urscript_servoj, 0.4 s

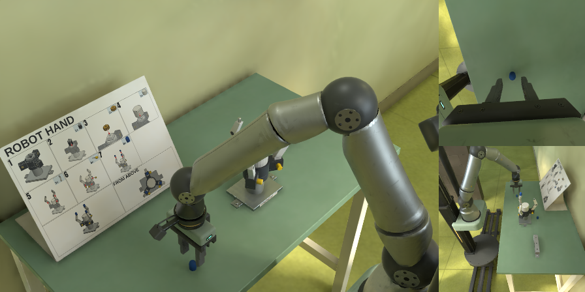R joints -19 23 15 112 -9 46 -51, 432 245 54, 0 0 -100, 100 1 0, 40. Torso joints 417. Base. Camera -166 775 1073, 53 -54 -65, -72 -70 0
servoj([-0.3379, 0.4037, 0.2674, 1.9583, -0.1496, 0.8014, -0.8912])
rq_move(161)
set_torso([0.417])
set_base([0.000, 0.000, 0.0000])

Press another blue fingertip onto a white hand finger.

servoj([-0.3355, 0.4502, 0.2614, 1.9785, -0.1592, 0.7291, -0.8899])
set_base([0.000, 0.000, 0.0002])
